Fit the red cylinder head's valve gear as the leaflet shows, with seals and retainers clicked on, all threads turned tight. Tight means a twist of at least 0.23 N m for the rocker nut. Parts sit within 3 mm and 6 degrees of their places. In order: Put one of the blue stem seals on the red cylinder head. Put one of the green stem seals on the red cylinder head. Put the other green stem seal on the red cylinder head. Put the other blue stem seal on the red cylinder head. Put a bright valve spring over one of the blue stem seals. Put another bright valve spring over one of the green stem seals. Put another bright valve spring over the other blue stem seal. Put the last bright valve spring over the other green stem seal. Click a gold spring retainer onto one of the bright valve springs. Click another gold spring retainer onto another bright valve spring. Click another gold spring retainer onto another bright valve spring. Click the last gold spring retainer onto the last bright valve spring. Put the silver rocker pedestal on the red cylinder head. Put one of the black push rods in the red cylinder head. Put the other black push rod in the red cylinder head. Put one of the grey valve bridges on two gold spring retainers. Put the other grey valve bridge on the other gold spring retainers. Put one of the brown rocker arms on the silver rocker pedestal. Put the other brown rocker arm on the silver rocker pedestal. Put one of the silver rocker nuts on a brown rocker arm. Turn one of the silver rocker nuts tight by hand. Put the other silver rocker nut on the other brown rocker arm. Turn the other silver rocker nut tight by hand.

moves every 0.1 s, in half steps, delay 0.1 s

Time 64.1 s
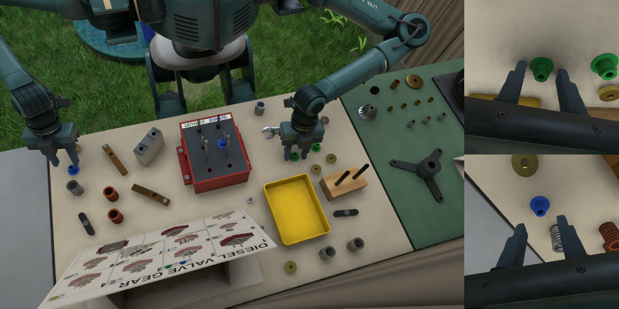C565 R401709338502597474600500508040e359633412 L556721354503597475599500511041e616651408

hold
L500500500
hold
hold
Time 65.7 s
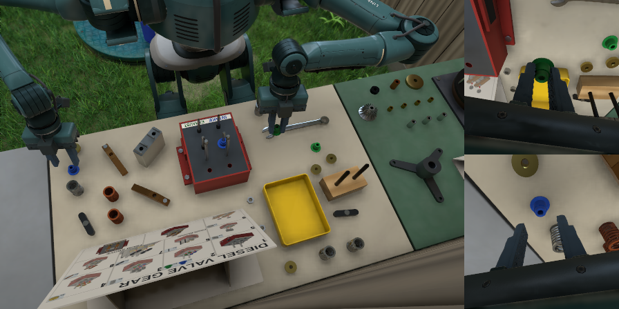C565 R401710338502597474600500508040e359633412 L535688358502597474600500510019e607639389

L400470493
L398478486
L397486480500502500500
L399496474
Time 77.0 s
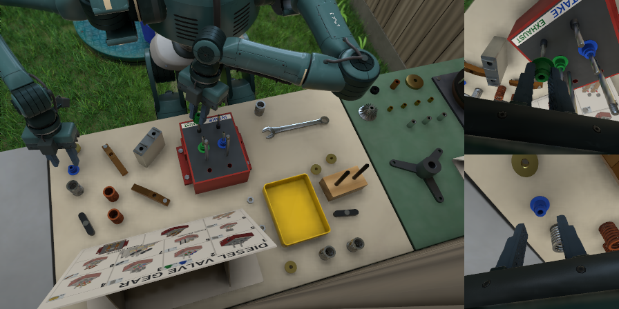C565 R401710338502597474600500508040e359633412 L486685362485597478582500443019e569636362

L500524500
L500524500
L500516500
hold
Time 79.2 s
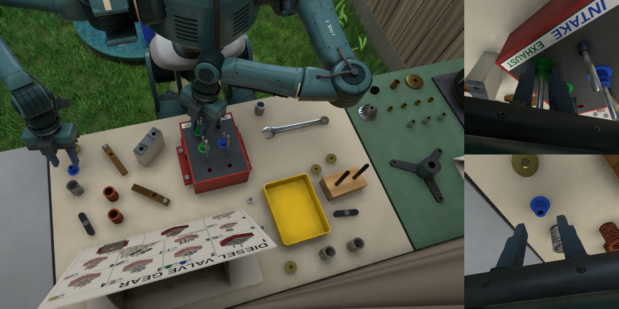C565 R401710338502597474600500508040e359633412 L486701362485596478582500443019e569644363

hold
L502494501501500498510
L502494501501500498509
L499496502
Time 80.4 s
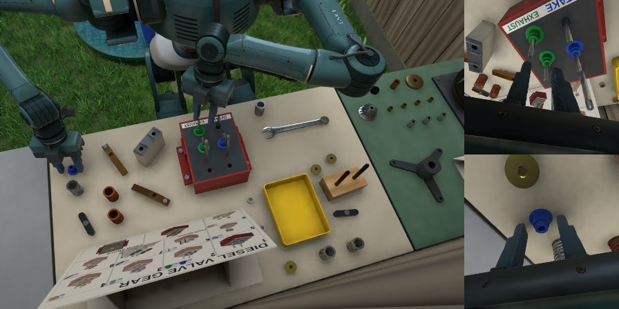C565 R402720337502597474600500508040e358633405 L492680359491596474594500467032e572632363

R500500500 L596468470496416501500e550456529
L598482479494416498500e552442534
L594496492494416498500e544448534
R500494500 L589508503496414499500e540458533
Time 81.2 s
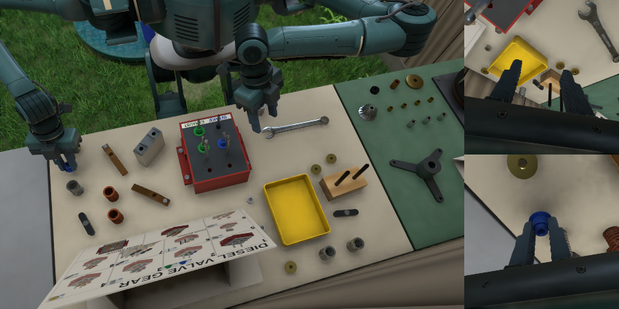C565 R402709337502597474600500507018e358633409 L532676357528594481555500583052e592615376

R570448460502502501500 L557548569499416496500e522506517
R586460457500504500500 L549554581499414496500e527524514
R593466461499504502500 L543558588499414496500
R596468466500504500500 L539562595501416496500
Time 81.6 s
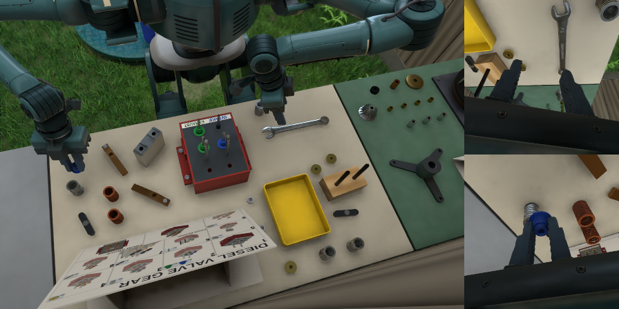C565 R415699330501597474600500505018e359635394 L543685370537593499504500600052e596616379

R597470475500504500500 L536564596501416496500
R601470484500504500500 L535564592502416494500
R602468495 L536562582503416497500
R601468503498504499500e566486398 L537556565503422497500
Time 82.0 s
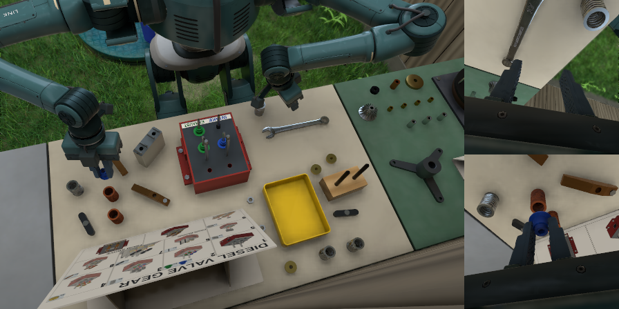C565 R436692325500597475600501502018e367635369 L551699390533592522445500583052e604627386

R599470517e574482405 L526534539502450499500
R596472528500504500500e582478412 L509512513501482498500e517516522
R592474540500504500500 Le503508505
R590476549500504500500 L498500499500500500500
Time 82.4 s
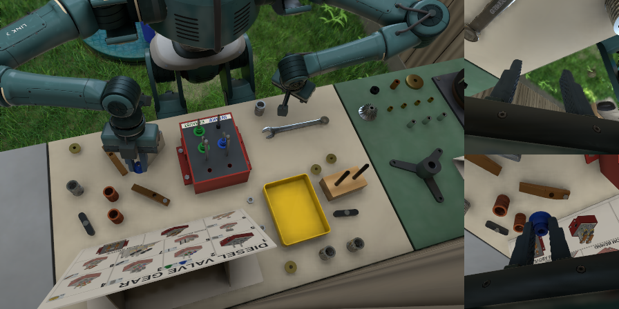C565 R458685328499597474600501500018e382631348 L556706400524591535418500557052e613633397

R585478558500504500500
R581482566501504498500
R577486573501504498500
R574490574
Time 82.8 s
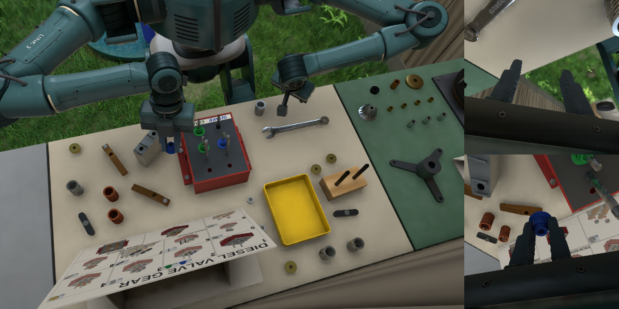C565 R478680343499597474600500496018e410626331 L556706400524591535418500557052e613634397

R573494576500504500500
R574500574500504500500e630486482
R575508564500504500500e626488496
R571514548
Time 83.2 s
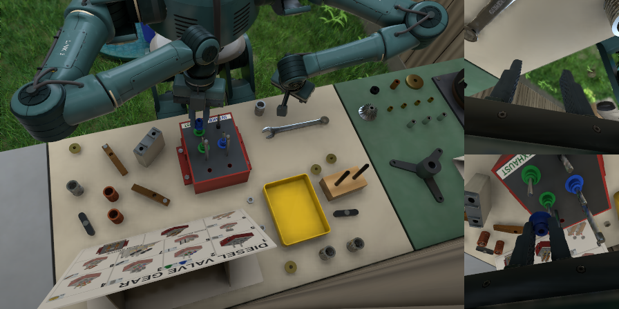C565 R492680357498597474600501494018e431624327 L556706399524591535418500557052e613634397

R550512529501502498500
R525506514
R509502505
hold
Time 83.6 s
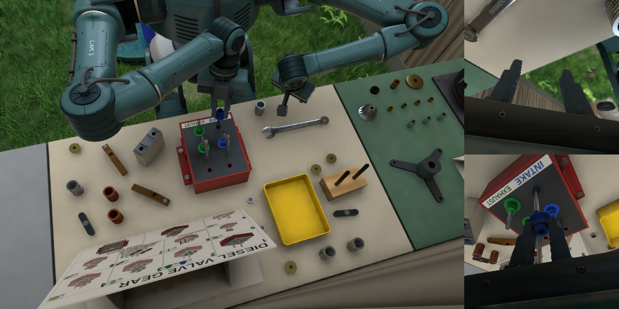C565 R503682364498597474600500492018e447624328 L556706399524591535418500557052e613634397

R500502500
hold
hold
hold
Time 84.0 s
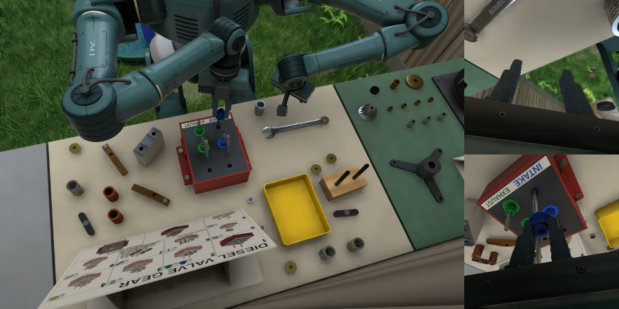C565 R503682365498597474600500492018e448624328 L556706399524591535418500557052e613634397

R496500507
R491500510
R493500508
hold
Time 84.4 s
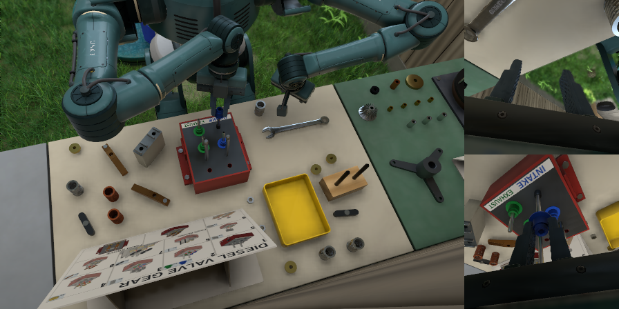C565 R502682366498597474600500492018e448624328 L556706399524591535418500557052e613634397

hold
hold
R500510500
R500522500
R500526500
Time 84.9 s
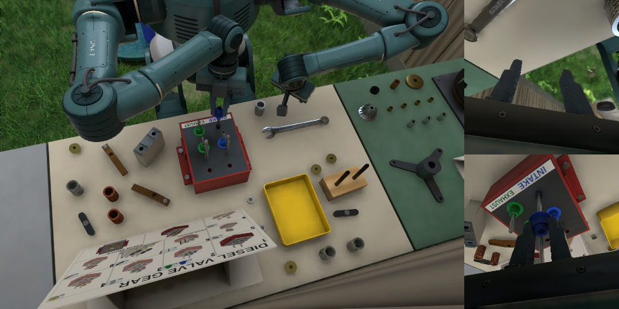C565 R502683366498597474600500492018e448625328 L556706399524591535418500557052e613634397

R500524500
R499524502
R499524502
R500516500
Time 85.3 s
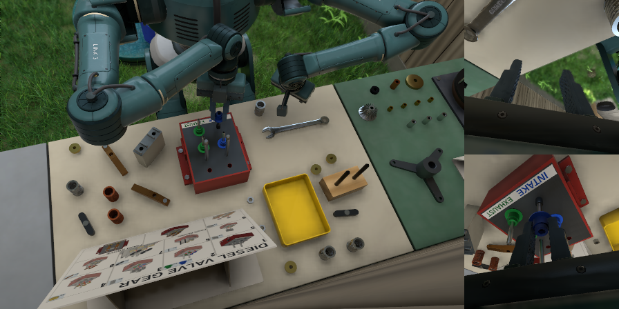C565 R502688366498597474600500492018e449628328 L556706399524591535418500557052e613634397

hold
hold
hold
R500518500
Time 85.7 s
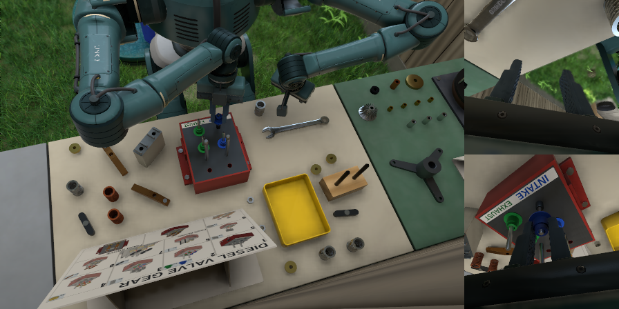C565 R502690366498597474600500492018e449629328 L556706399524591535418500557052e613634397

R500536500
R500544500
R499542502
R499534502
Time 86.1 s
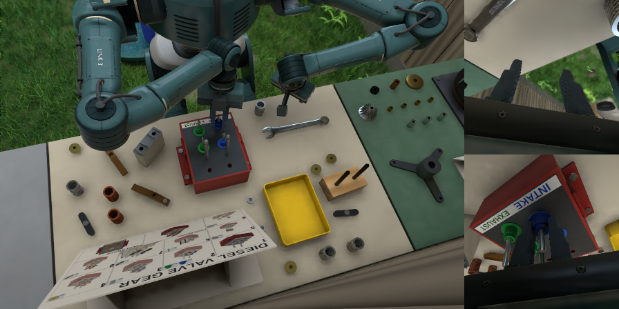C565 R502697366498597474600500492018e449632327 L556706399524591535418500557052e613634397

R500526500
R500522500
R499528502
hold
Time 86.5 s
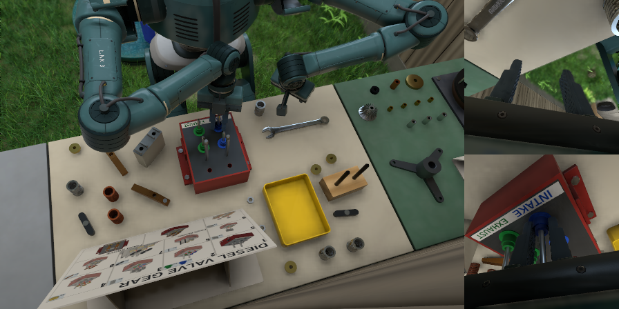C565 R502700366498596473600499492019e450635328 L556706400524591534418500557052e613634397

hold
R499510502
R499496502
R499494502
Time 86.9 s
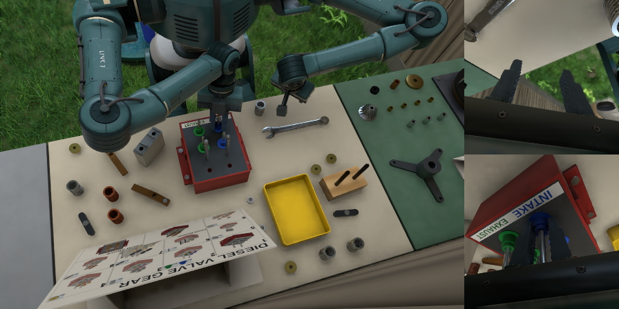C565 R502700366498596473600499492018e450635328 L556707399524591535418500557052e613634397

hold
hold
hold
R499492502501500502510
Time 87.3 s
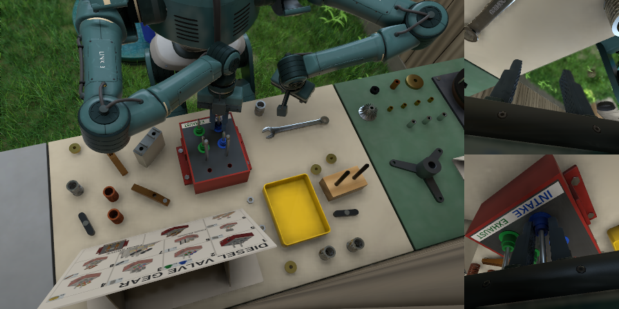C565 R502700366498597474600500492018e449635327 L556706399524591535418500557052e613634397

R499492502499500502509 L500500500
R500496500
R500502500500500500500
R501494498
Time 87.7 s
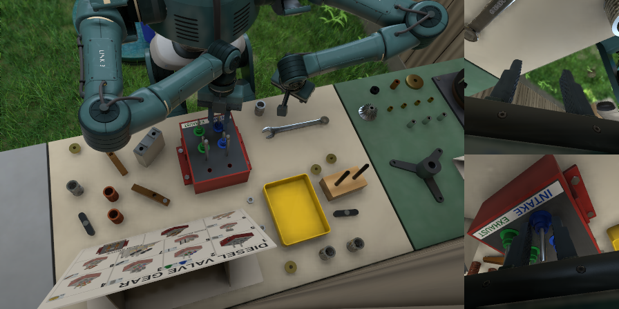C565 R502699366498596474600500492027e450634328 L556706399524591535418500557052e613634397

R501456498
R500414494500502500500
R499398477
R494404457500504500524
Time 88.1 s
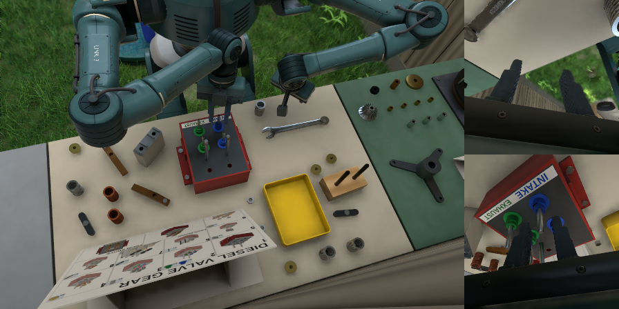C565 R502687365498597474600500491027e448629328 L556706399524591535418500557052e613634397

R491420433e437446502
R487434417502504501500e427444508 L492500498498502501500
R480448406502506501500e426462509 L454498486492516506500
R475460403500506500500 L412496474486528511500
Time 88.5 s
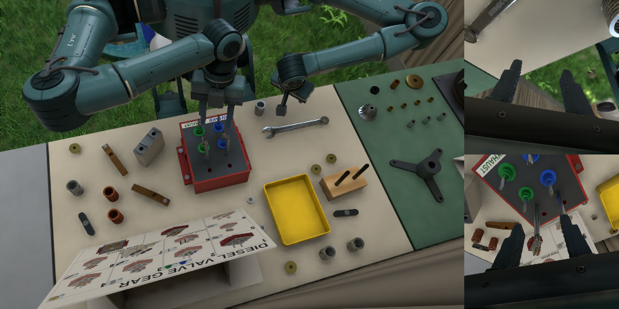C565 R500671350497597475599500489051e436617328 L554706399524591533419500558052e613634396

R465474400500504500500 L395500469483532514500
R459484400500504500500 L404504474485528514500
R453496405500506500500 L436504483491520510500
R443508410498508501500 L465502490496510505500
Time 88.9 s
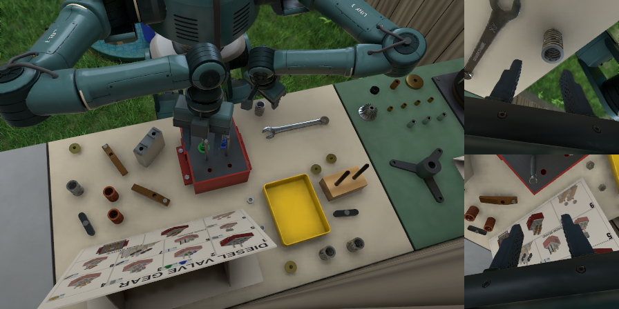C565 R492666329496597475599500485051e421617330 L534706393521596518433500574052e598636378

R430520421498508501500
R421528435500506500500 L496500499499500502500
R414538454500506500500
R407546468498506499500
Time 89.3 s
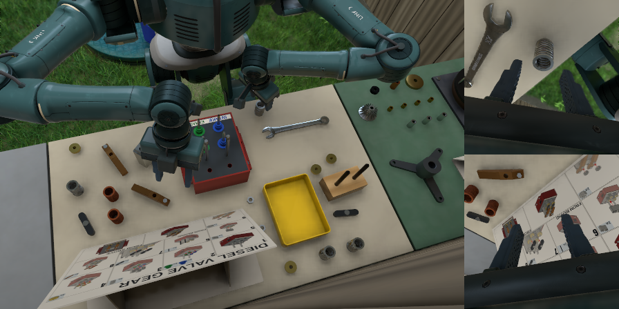C565 R477670313495597475598500480051e406622333 L531706393520597517435500576052e594637375

R406552487498506499500e420522545
R406554501500506500500e420528551
R406554514500506500500e422536558
R408554523500506500500
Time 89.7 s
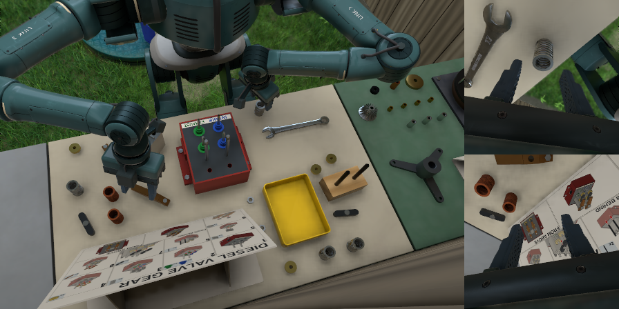C565 R454683311494597475597500475051e384630346 L531706393519597517435500576052e594637375

R408554529499506502500
R409552533
R410550538502504501500
R411548540502506501500
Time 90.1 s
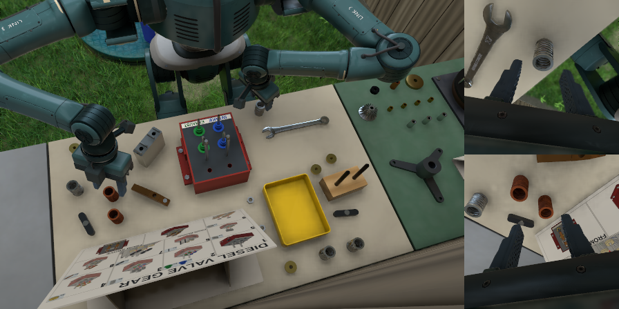C565 R437693316492597475596500473051e373634358 L531706393519597517435500576052e594637375

R410546538500506500500
R406546535500506500500
R403540524500506500500
R407532512500506500500
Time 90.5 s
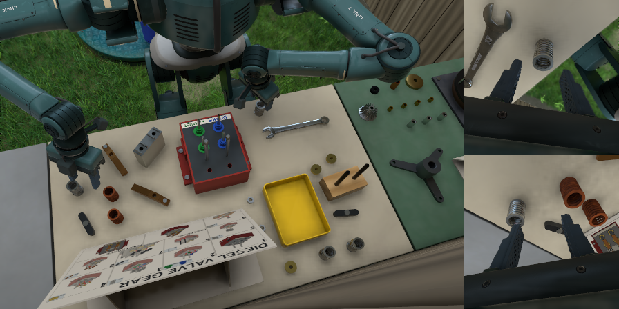C565 R417703324492597476595500468051e362635379 L531706393519597517435500576052e594637375

R439516503
hold
hold
hold
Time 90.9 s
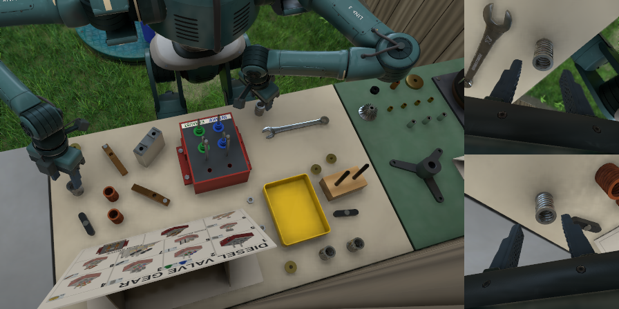C565 R406706324491597476594500467051e359634390 L531706393519597517435500576052e594637375

L505520506500472500500
L507540511500448500500e524528524
Re500506500 L506548508500458500500e520528518
R500502500 L501544502500484500466
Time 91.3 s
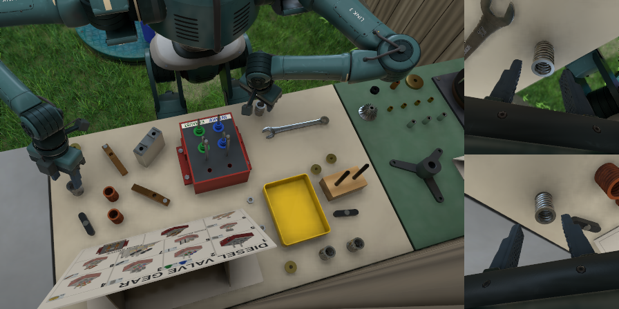C565 R407706324491597476594500466051e359634390 L532712394515597521419500559052e597640378

L500528500
hold
hold
hold
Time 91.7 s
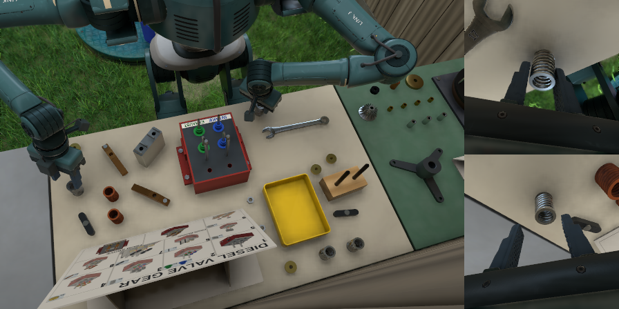C565 R406706324491597476594500466051e359635390 L532717394515597521418500557029e597643379

hold
L500492500
L500454500
L497414497500504500500
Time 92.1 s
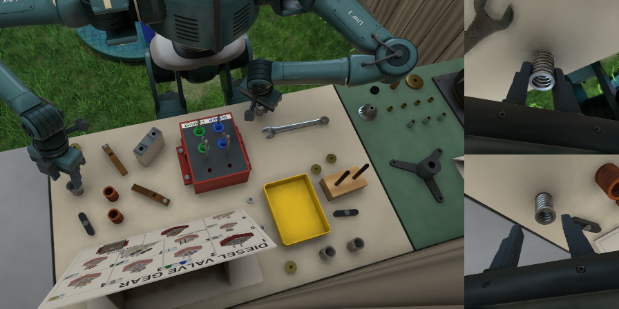C565 R406706324491597476594500466051e359635390 L533715394515597522418500557029e597643379

L489408486500528500500
L481420472501554498500
L468434453501572498500
L458444438500578500500
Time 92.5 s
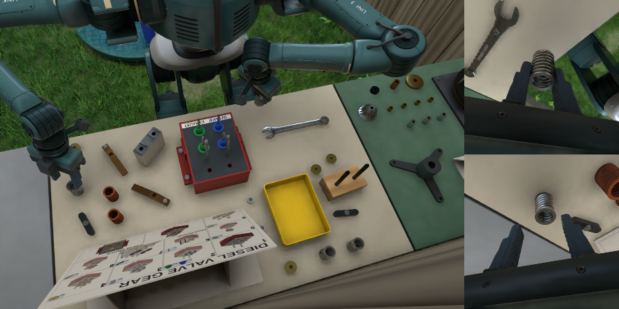C565 R406706324491597476594500466051e359635390 L530697390520597516436500576029e594632376

L451450431502580501500
L450452429500580500500e442464470
L450456429500580500500e442466477
L448458428500582500500
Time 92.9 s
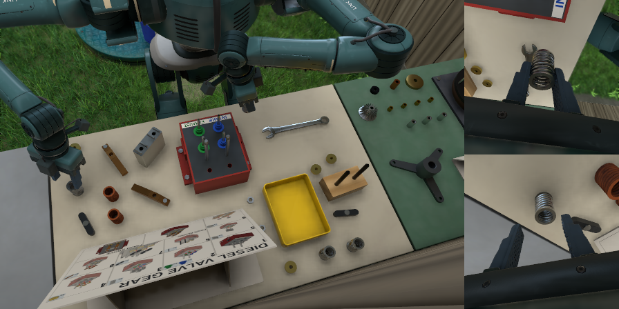C565 R406706324491597476594500466051e359635390 L519686375526597503489500599029e581624368

L448464428500582500500
L450472431500580500500
L452482436500576500500
L458492444500568500500
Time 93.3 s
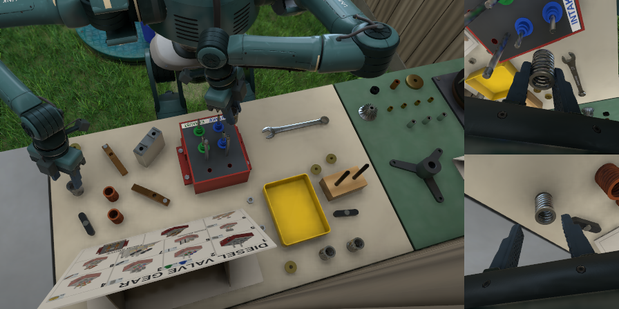C565 R406706324491597476594500466051e359635390 L508679360523597489546499589029e572620364

L472498462499546502500
L485500481499524502500
hold
L500500500500502500500
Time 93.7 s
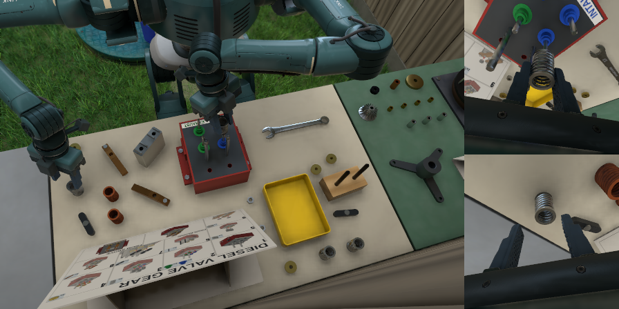C565 R406706324491597476594500466051e359635390 L503679353518597482570500572029e568620363

L500500500
hold
L502502501
L506518500
L509538498
L507552498
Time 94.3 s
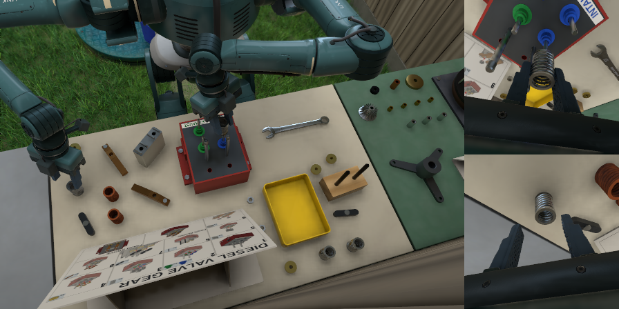C565 R406706324491597476594500466051e359635390 L504680353518597482570500571029e569621363

L502556499
L500550500
L500540500
L500532500
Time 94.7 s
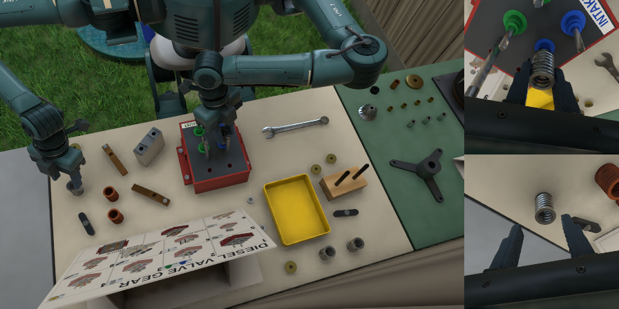C565 R406706324491597476594500466051e359635390 L504692353518597482570500572029e569628362

L500526500
L499514502
hold
L500504500
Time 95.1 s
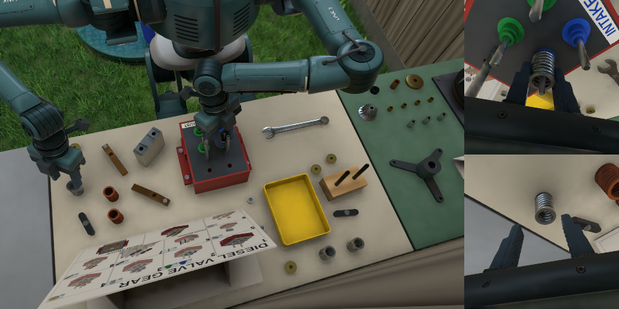C565 R406706324491597476594500466051e359635390 L504696353518597482570500572029e569630362

hold
L500504500500500500510
hold
hold
hold
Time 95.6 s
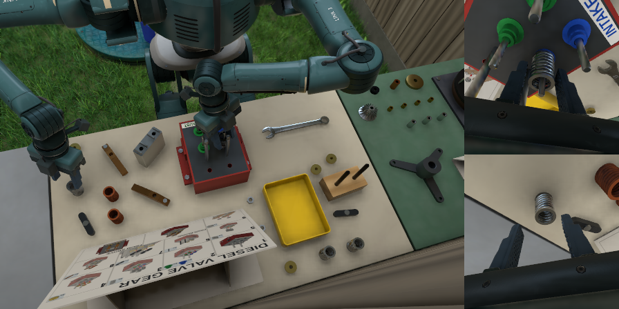C565 R406706324491597476594500466051e359635390 L504697353518597482570500572039e569630362

R501502498 L500492500
R503518490 L500452500
R506536485 L502410499500502500500
R505546489 L508390494500504500500
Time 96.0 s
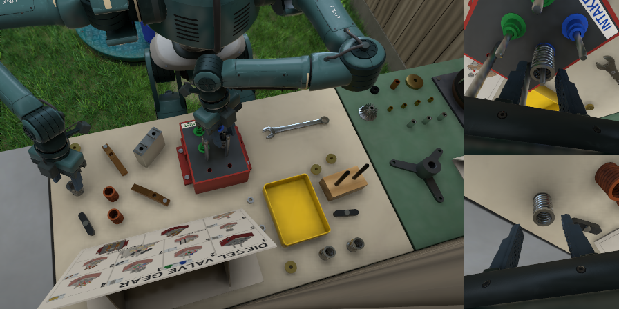C565 R407709323491597476594500466051e360635389 L504690353518597482570500571039e569628362

R501544496500500500466 L517392484500506500513
R499526502 L536410463500508500500
R500508500 L555434441500508500500
L570466427500510500500
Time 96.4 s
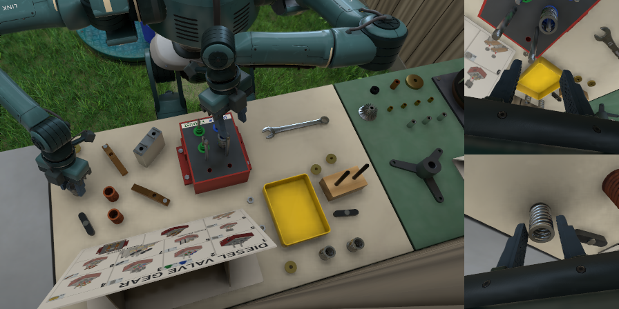C565 R407716322491597476594500466030e361635384 L512668345517597481574501567052e577616367

L577492423501510498500
L578514421501510498500
R500494500 L576526420500510500500
R500454500 L575534422500510500500
